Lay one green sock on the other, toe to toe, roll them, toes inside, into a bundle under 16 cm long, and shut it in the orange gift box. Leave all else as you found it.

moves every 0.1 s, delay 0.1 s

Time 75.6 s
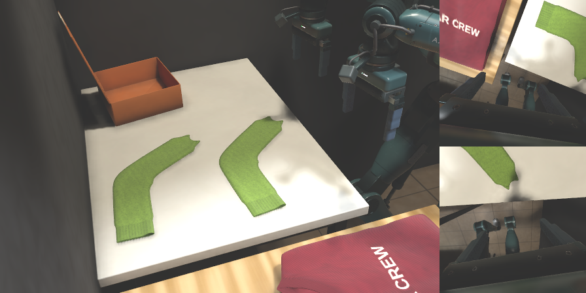C536 R552642524499600500456500590110e553599599 L566630436500600500456500590110e629586395

hold
B504500498
B514498493
B528496487
B542494481
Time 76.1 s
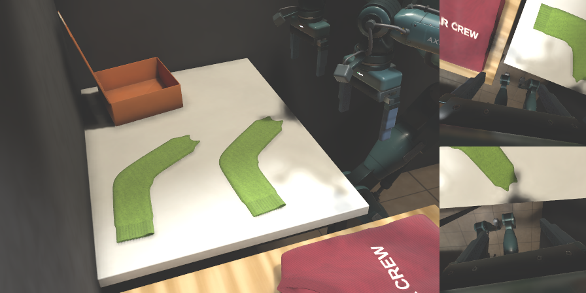C536 R549641525499600499457500590110e551599599 L562630436499600500457500590110e626586395

B553493476
B559492473
B562491472
B561491472
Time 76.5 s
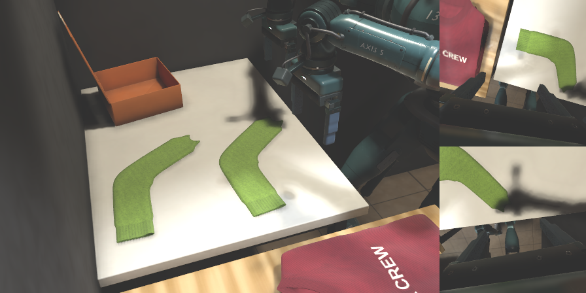C536 R528642525499600500464500593110e537599600 L535630436500600500464500593110e599586391

B556492474
B547493478
B536495483
B522497490
